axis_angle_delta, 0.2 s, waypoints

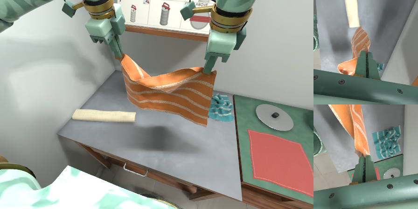R 478 -21 1183, 21 0 -98, 98 1 21, 2. L 476 272 1182, 21 0 -98, 98 0 21, 2. Base. Head 18 50. Camera 132 24 1391, 61 20 -77, 31 -95 0

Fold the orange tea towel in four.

right position: -1.2 0.7 -0.7; rotation: 0.19 0.96 -0.20 0.2; gripper: 0.5
left position: -1.2 1.1 -0.7; rotation: 0.08 0.97 -0.24 0.4; gripper: 0.0
base: 0.0 0.0 0.0
